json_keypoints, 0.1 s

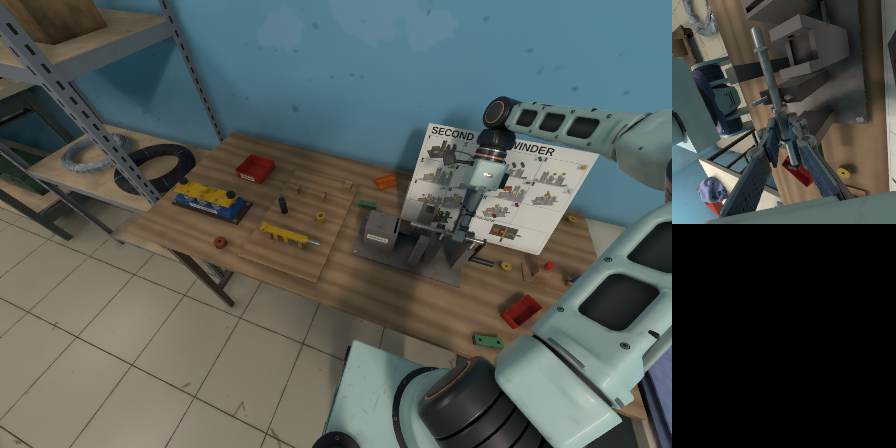R 439 -12 125, -57 1 -82, 82 0 -57, 14. Base. Camera -10 160 642, 56 21 -80, 34 -94 0
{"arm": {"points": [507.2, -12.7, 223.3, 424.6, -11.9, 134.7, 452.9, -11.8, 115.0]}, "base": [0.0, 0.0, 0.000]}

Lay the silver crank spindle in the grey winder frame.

{"arm": {"points": [506.4, -12.8, 219.3, 429.6, -12.2, 126.6, 446.0, -12.2, 115.1]}, "base": [-0.1, -0.1, 0.000]}
